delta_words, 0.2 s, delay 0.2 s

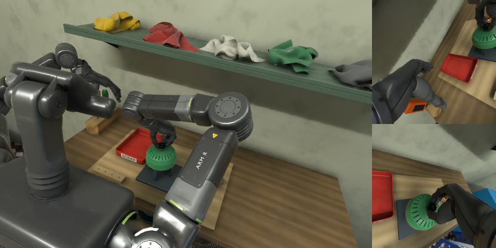R -35 529 634, 0 100 1, 88 0 48, 23, tips 15 28 124, 23 65 125, 6 66 125, -10 40 66, -21 39 59. L -291 455 785, 0 100 0, -83 0 -56, 96, tips 15 12 123, 21 -106 124, 4 -106 125, -13 -107 122, -28 -104 102. Base. Camera 711, 6 56 83, 99 -11 0

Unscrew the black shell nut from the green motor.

R near 1 tipnear 1 ccw 11 close 18t502516496i499494498m499493498r500500495l501501495 L right 0 B500500500
